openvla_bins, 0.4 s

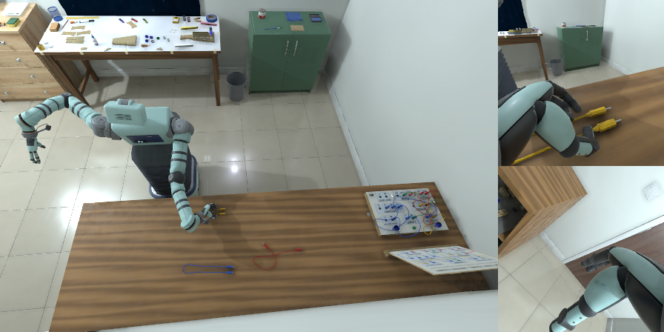R -1166 -65 1358, -20 49 85, 8 87 -49, 81, tips 13 -10 103, 18 89 104, 3 90 105. L -187 269 1415, 66 34 67, 5 87 -49, 14, tips 14 -21 90, 14 -58 91, 6 -37 62. Base. Camera 1389, 5 -50 -86

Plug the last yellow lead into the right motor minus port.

128 128 128 128 128 128 255 128 128 128 128 128 128 128 128 128 143 136 140 128 126 126 46 128 128 128 128 128 128 128 128 128 128 128 128
